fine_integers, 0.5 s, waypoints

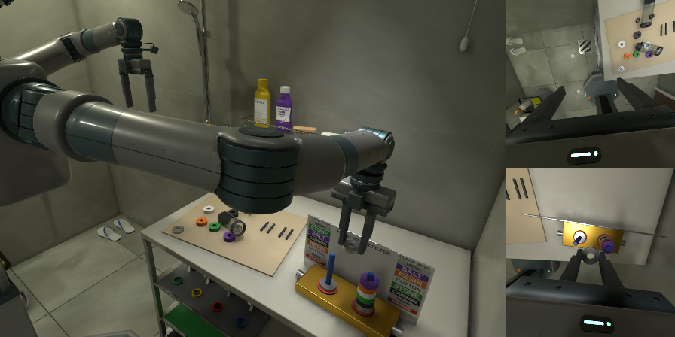R 457 -735 217, 0 1 -100, -12 -99 -1, 40. L 490 103 445, 0 0 -100, 0 -100 0, 128. Base. Camera -158 -860 678, 75 52 -41, 57 -82 1
45703,-73545,21655,-31237,1804,9,4016,49002,10262,44547,-31397,-9,14,12800,0,0,0

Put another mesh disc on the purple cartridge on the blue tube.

45868,-79170,17334,-31350,1818,-6,3732,49029,10253,44536,-31407,-9,27,12800,13,4,1
